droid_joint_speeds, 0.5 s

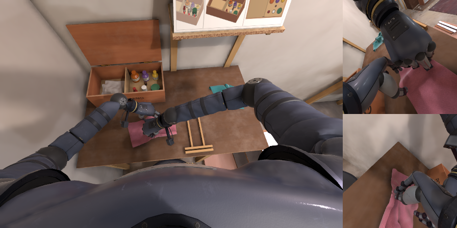R joints 54 17 -112 90 50 -25 0, 325 76 54, 0 2 -100, 0 100 2, 0, tips 13 36 125, 23 47 124, 6 49 126, -10 43 56, -22 42 51. L joints 21 29 -50 83 70 -58 -64, 419 83 53, 0 -2 -100, -1 100 -2, 50, tips 15 -14 124, 23 -79 125, 7 -79 125, -10 -40 66, -22 -39 60. Torso joints 894. Base. Head -6 66. Camera 109 -6 782, 41 -4 -91, -10 -100 0

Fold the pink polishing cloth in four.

[0.00, 0.00, 0.00, 0.00, 0.00, 0.00, 0.00, 1.00, 0.000, 0.000, 0.000, 0.000, 0.000, 0.000, 0.000, 0.000, 0.000, 0.000, 0.000, 0.000, 0.000, 0.000, 0.000, -0.04, -0.08, -0.02, -0.22, 0.03, 0.10, -0.18, 0.48, 0.000, 0.000, 0.000, 0.000, 0.000, 0.000, 0.000, 0.000, 0.000, 0.000, 0.000, 0.000, 0.000, 0.000, 0.000, 0.000, 0.000, 0.000, 0.000, 0.00, 0.00]
